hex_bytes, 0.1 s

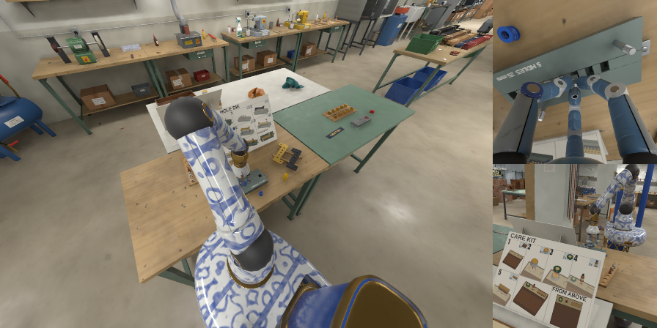R -29 704 477, 0 100 0, -95 0 30, 7, tips 0 -12 146, 10 6 146, -10 5 146. Base. Camera 761, 0 76 65, 100 0 0

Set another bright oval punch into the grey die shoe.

803806830800800800FFF800800800800800800800800800800800800
